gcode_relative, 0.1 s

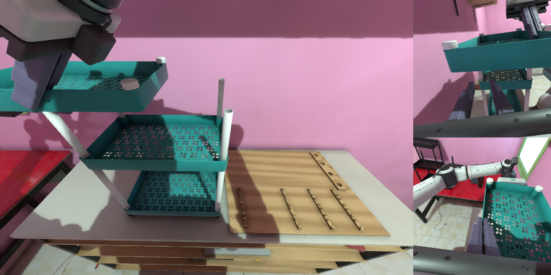R 350 260 434, 2 76 -64, 100 -2 1, 2. L 495 366 350, 16 -96 -21, -99 -16 0, 36. Base. Head 0 40. Camera 155 0 518, 77 0 -64, 0 -100 0

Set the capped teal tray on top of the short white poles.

T1 G91 G1 X-0.2 Y-2.9 Z9.1 A0.3 B0.0 C0.0 S0.4
